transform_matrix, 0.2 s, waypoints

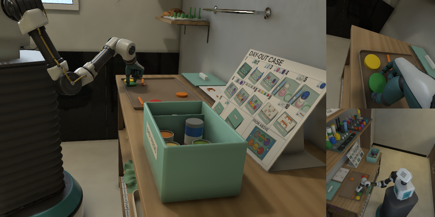R 506 -241 799, -2 7 -100, 92 38 0, 33, tips 15 14 124, 15 79 125, 6 44 63, -10 41 57, -22 41 52. Base. Camera -403 -1380 1186, 67 66 -34, 71 -70 4
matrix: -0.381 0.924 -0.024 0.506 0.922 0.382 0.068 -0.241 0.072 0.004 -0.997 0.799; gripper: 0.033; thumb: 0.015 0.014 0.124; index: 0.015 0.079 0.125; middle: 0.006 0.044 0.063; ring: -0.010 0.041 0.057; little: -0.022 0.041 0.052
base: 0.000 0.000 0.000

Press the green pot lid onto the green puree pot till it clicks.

matrix: -0.380 0.924 -0.031 0.507 0.922 0.381 0.061 -0.242 0.069 -0.005 -0.998 0.810; gripper: 0.018; thumb: 0.016 0.033 0.121; index: 0.017 0.060 0.122; ring: -0.010 0.042 0.056; little: -0.022 0.042 0.051
